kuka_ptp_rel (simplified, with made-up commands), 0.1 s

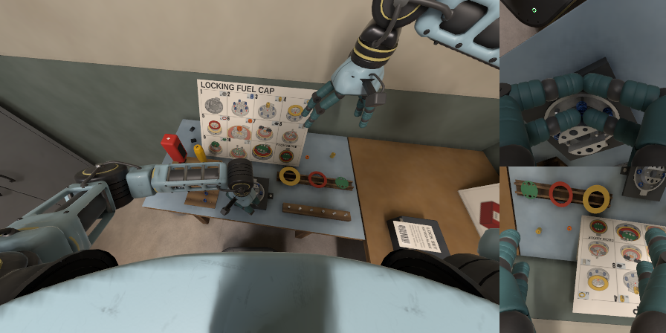R joints 112 54 -95 111 -73 98 147, 428 -205 337, 0 0 -100, 0 100 0, 112, tips 19 -66 131, 19 66 131, -19 66 131, -19 -66 131. L joints 51 25 -89 110 -129 88 138, 319 23 25, 0 0 -100, 61 79 0, 0, tips 19 7 108, 19 -7 108, -19 -9 109, -19 8 109. Torso joints 752. Base. Head 0 60. Camera 120 -1 635, 50 0 -87, 0 -100 0

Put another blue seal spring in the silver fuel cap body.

L: PTP_REL {A1 -0.11, A2 -0.01, A3 -0.09, A4 -0.21, A5 -0.14, A6 -0.20, A7 -0.10}
